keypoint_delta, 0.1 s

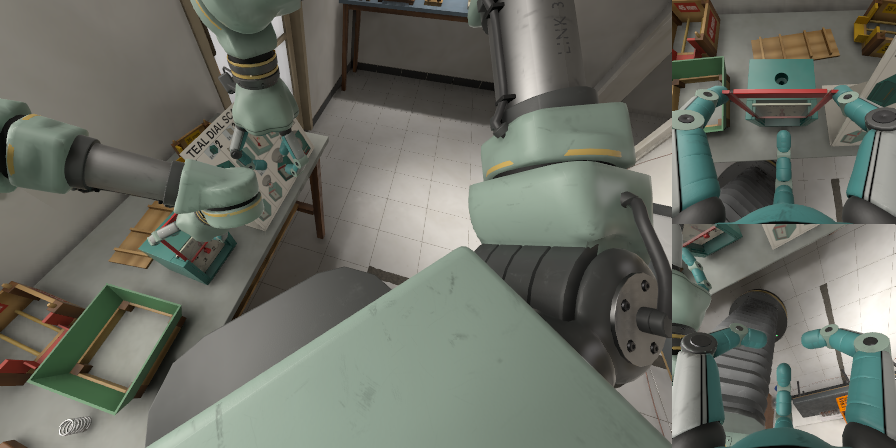R -103 305 332, 0 100 0, 95 0 32, 42, tips 0 -29 133, 25 15 133, -25 14 133. L -303 422 276, -66 70 26, -2 -36 93, 91, tips 0 66 146, 60 -39 146, -19 -11 142. Base. Camera 634, 0 84 55, 100 0 0

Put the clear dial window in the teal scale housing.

R500500500t500500500i500500500m500500500 L500541500501505485500494514t500478501i478531500m500500500
